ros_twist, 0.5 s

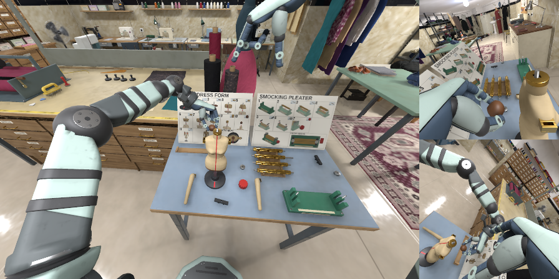R 478 -67 531, 0 1 -100, 27 96 1, 58, tips 13 -8 104, 13 87 104, 5 37 62, -8 34 55. L 560 32 271, -49 -27 -83, -47 88 -1, 11, tips 13 -22 104, 13 -55 105, 5 -37 53, -9 -36 47. Base. Head 5 44. Camera 137 7 619, 71 6 -70, 8 -100 0

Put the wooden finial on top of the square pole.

right_twist: {linear: {x: 0.000, y: 0.001, z: 0.000}, angular: {x: 0.00, y: 0.00, z: 0.00}}
right_gripper: {position: 0.058}
right_thumb: {thumb_x: 0.000, thumb_y: 0.000, thumb_z: 0.000}
right_index: {index_x: 0.000, index_y: 0.000, index_z: 0.000}
right_middle: {middle_x: 0.000, middle_y: 0.000, middle_z: 0.000}
right_ring: {ring_x: 0.000, ring_y: 0.000, ring_z: 0.000}
left_twist: {linear: {x: -0.035, y: -0.004, z: 0.119}, angular: {x: -0.37, y: 0.53, z: 0.32}}
left_gripper: {position: 0.000}
left_thumb: {thumb_x: 0.000, thumb_y: 0.000, thumb_z: 0.000}
left_index: {index_x: 0.000, index_y: 0.000, index_z: 0.000}
left_middle: {middle_x: 0.000, middle_y: 0.000, middle_z: 0.000}
left_ring: {ring_x: 0.000, ring_y: 0.000, ring_z: 0.000}
cmd_vel: {linear: {x: 0.000, y: 0.000}, angular: {z: 0.000}}
head: {pan: 0.00, tilt: 0.00}
